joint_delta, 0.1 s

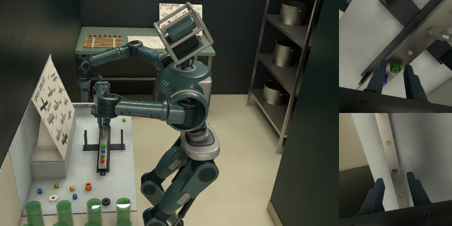R joints 90 59 -101 81 92 -80 21, 503 -394 59, -1 0 -100, -1 100 0, 40. L joints 95 2 -103 90 96 -78 27, 393 -70 78, -1 0 -100, 86 51 -1, 31. Torso joints 370. Base. Camera 311 1460 1043, -13 -86 -50, -99 12 6

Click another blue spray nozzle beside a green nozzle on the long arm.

L527518528513524471494500 B500500500
